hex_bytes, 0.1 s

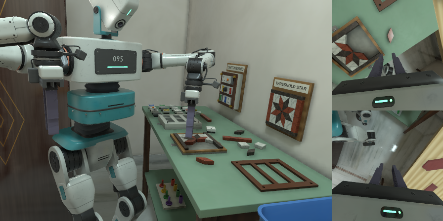R -295 212 580, 0 100 0, 57 0 -82, 33. L 107 295 828, -3 99 -17, -18 -17 -97, 33. Base. Camera 392, 1 25 97, 100 -6 0

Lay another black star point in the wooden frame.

800800800800800800BD98447B080081A833722B4C800800800
